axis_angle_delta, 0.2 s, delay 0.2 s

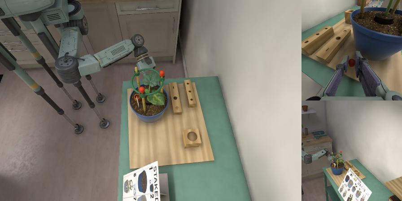R 568 -413 54, 19 -80 -57, -97 -24 0, 17. Base. Camera 430 -962 881, 10 49 -87, 97 -26 -4

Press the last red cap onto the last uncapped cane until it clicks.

position: -2.1 2.6 8.1; rotation: 0.04 -0.06 1.00 1.5; gripper: 0.0
base: 0.0 0.0 0.0
